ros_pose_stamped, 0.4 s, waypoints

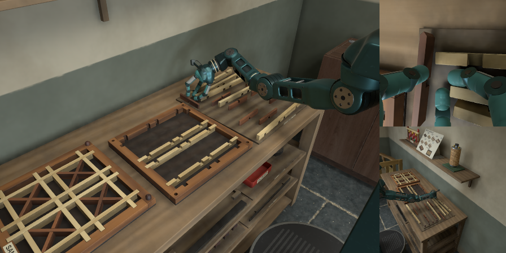R 733 -32 36, 30 35 -89, -42 -79 -45, 23, tips 0 -27 152, 14 8 152, -14 8 153. Base. Camera -88 831 745, 56 -57 -60, -72 -70 0
pose: {position: {x: 0.7331, y: -0.0321, z: 0.0356}, orientation: {x: -0.940, y: 0.246, z: -0.103, w: 0.212}}
gripper: {position: 0.0228}
thumb: {thumb_x: 0.0000, thumb_y: -0.0271, thumb_z: 0.1523}
index: {index_x: 0.0137, index_y: 0.0079, index_z: 0.1520}
middle: {middle_x: -0.0140, middle_y: 0.0081, middle_z: 0.1528}
base: {forward: 0.0000, left: 0.0000, turn_left: 0.000}

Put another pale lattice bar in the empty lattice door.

pose: {position: {x: 0.7279, y: -0.0324, z: 0.0391}, orientation: {x: -0.940, y: 0.246, z: -0.103, w: 0.212}}
gripper: {position: 0.0229}
thumb: {thumb_x: 0.0000, thumb_y: -0.0278, thumb_z: 0.1525}
index: {index_x: 0.0138, index_y: 0.0083, index_z: 0.1521}
middle: {middle_x: -0.0136, middle_y: 0.0084, middle_z: 0.1528}
base: {forward: 0.0001, left: 0.0000, turn_left: 0.000}
